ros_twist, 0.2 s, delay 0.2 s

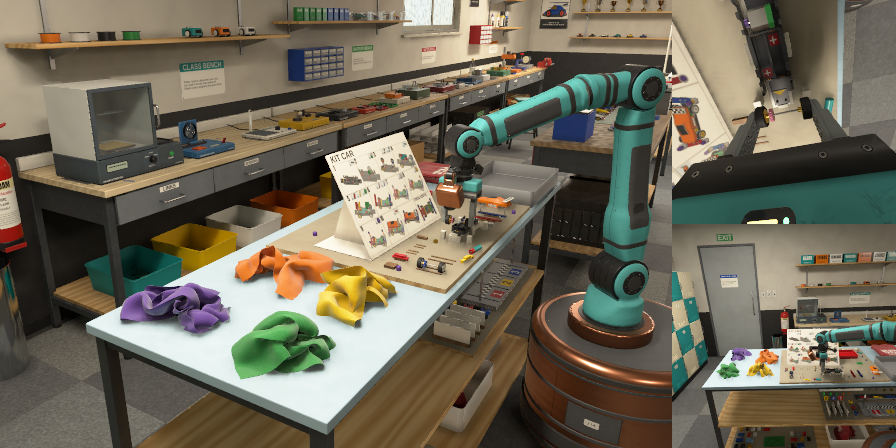R 641 82 80, 0 0 -100, -77 63 0, 67. Base. Camera 1181 1577 618, -12 -93 -33, -99 13 0

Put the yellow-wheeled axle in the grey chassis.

twist: {linear: {x: 0.001, y: -0.003, z: -0.006}, angular: {x: 0.00, y: 0.00, z: 0.00}}
gripper: {position: 0.057}
cmd_vel: {linear: {x: 0.000, y: 0.000}, angular: {z: 0.00}}
